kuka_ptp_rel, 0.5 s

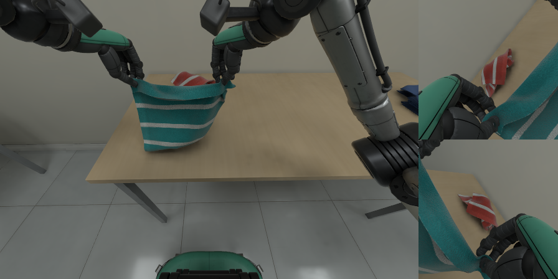R joints 82 28 -42 117 49 -97 32, 533 -37 1030, 21 1 -98, 86 48 19, 0, tips 15 45 122, 26 57 125, 3 60 126, -13 51 122, -27 54 109. L joints 130 70 -93 125 76 -67 40, 523 189 1030, 21 1 -98, -93 32 -20, 0, tips 21 -45 121, 23 -61 126, 4 -58 125, -12 -53 122, -28 -55 109. Torso joints 159. Base. Head 0 35. Camera 190 0 1196, 66 0 -75, 0 -100 0

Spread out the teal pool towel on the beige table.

R: PTP_REL {A1 7.90, A2 -0.42, A3 1.93, A4 -5.54, A5 0.31, A6 1.24, A7 -3.59}
R: SET_index({index_x -0.3, index_y -0.9, index_z 0.1})
R: SET_middle({middle_x 0.3, middle_y -1.6, middle_z -0.3})
R: SET_little({little_x 0.1, little_y -0.9, little_z 0.0})
L: PTP_REL {A1 2.86, A2 -6.39, A3 4.36, A4 -7.79, A5 0.89, A6 -0.90, A7 -3.43}
